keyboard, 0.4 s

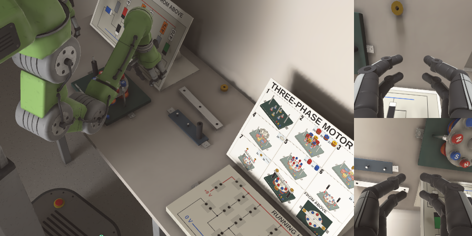R -83 1075 1118, 10 99 13, -74 -1 68, 24, tips 18 -20 147, 18 20 147, -18 19 146, -18 -20 146. L -412 1114 1391, 0 100 0, -69 0 72, 36, tips 18 26 147, 18 -26 147, -18 -26 147, -18 26 147. Base. Camera 2005, 0 75 66, 100 0 0

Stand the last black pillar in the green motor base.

R> d106 f3 s81 i4 l3
